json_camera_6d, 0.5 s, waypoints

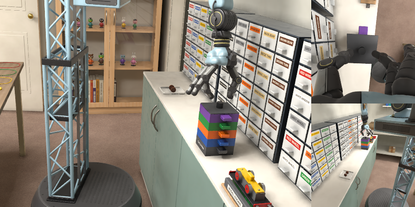R 248 -39 1392, -2 100 9, -97 1 -23, 54, tips 0 -41 176, 30 115 164, 0 36 178, -30 117 164. Camera 674, 6 -93 -35
{"arm": {"position": [0.248, -0.039, 1.392], "rotation": [0.230, 0.091, -0.969, -0.973, 0.005, -0.231], "gripper": 0.054, "thumb": [0.000, -0.041, 0.176], "index": [0.030, 0.115, 0.164], "middle": [0.000, 0.036, 0.178], "ring": [-0.030, 0.117, 0.164]}}

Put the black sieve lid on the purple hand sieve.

{"arm": {"position": [0.195, -0.104, 1.355], "rotation": [0.231, 0.094, -0.968, -0.973, 0.004, -0.231], "gripper": 0.076, "thumb": [0.000, -0.051, 0.176], "index": [0.030, 0.124, 0.157], "middle": [0.000, 0.048, 0.178], "ring": [-0.030, 0.126, 0.157]}}
